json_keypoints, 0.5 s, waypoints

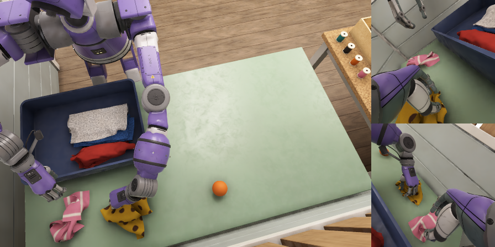R 548 -203 173, 0 1 -100, 93 37 0, 42, tips 15 18 124, 21 75 125, 4 75 125, -12 76 122. L 627 -18 26, 0 0 -100, -4 100 0, 27, tips 15 -26 124, 21 -68 125, 4 -68 125, -12 -68 122. Base. Camera 771 187 1040, -36 9 -93, 24 97 1
{"right": {"points": [547.9, -203.8, 292.6, 518.9, -214.5, 172.5, 576.8, -191.7, 172.6], "thumb": [14.8, 18.0, 124.2], "index": [21.0, 75.3, 125.3], "middle": [3.9, 75.3, 125.5], "ring": [-12.4, 75.6, 121.6]}, "left": {"points": [626.6, -17.8, 145.6, 625.7, 5.7, 25.5, 627.7, -41.8, 25.6], "thumb": [15.1, -25.5, 124.2], "index": [21.3, -67.9, 125.4], "middle": [3.9, -68.0, 125.1], "ring": [-12.3, -68.0, 121.8]}, "base": [0.0, 0.0, 0.000]}

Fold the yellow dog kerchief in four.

{"right": {"points": [547.9, -203.8, 292.6, 518.6, -214.5, 172.6, 577.0, -191.6, 172.7], "thumb": [15.0, 18.1, 124.3], "index": [20.9, 75.5, 125.0], "ring": [-12.9, 75.9, 121.5]}, "left": {"points": [625.4, -16.6, 131.1, 624.6, 6.8, 11.1, 626.6, -40.6, 11.2], "thumb": [14.6, -26.2, 124.6], "index": [21.3, -68.0, 125.3], "middle": [3.9, -67.5, 125.2]}}
